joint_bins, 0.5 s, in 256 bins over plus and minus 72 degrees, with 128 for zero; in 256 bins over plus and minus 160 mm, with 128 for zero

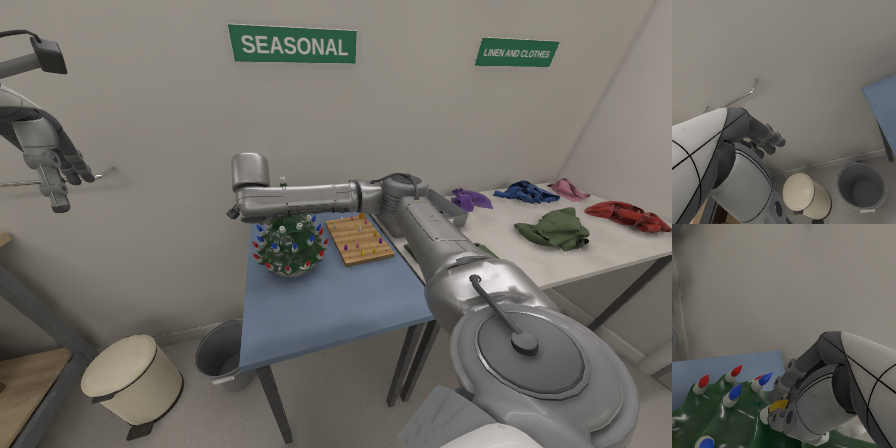R joints 72 55 -63 108 45 -88 45, 725 -234 220, 9 -41 -91, 97 23 -1, 5, tips 17 38 135, 26 61 136, 6 60 135, -11 45 65. L joints 105 51 -58 86 -102 96 -123, 628 73 444, 0 0 -100, -100 0 0, 104, tips 9 10 133, 25 -112 135, 6 -113 135, -11 -113 131. Torso joints 668. Base. Head -37 33. Camera 127 -54 587, 66 -51 -55, -61 -80 0

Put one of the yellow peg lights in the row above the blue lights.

127 128 128 128 128 129 128 21 129 124 129 129 132 129 128 129 128 128 128 127 128 128 128 128 128 128 128 255 128 128 128 128 128 128 128 128 128 128 128 128 128 128 128 128 128 128
